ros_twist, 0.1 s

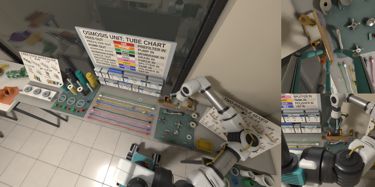R 589 -98 132, 15 7 -99, -73 68 -6, 44, tips 0 -29 200, 25 14 199, -25 14 200. Base. Camera 101 16 971, 47 19 -86, 36 -93 -1

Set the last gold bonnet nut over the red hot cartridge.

twist: {linear: {x: -0.034, y: 0.201, z: -0.104}, angular: {x: 0.03, y: -0.16, z: 0.54}}
gripper: {position: 0.044}
thumb: {thumb_x: 0.000, thumb_y: 0.000, thumb_z: 0.000}
index: {index_x: 0.000, index_y: 0.000, index_z: 0.000}
middle: {middle_x: 0.000, middle_y: 0.000, middle_z: 0.000}
cmd_vel: {linear: {x: 0.000, y: 0.000}, angular: {z: 0.00}}
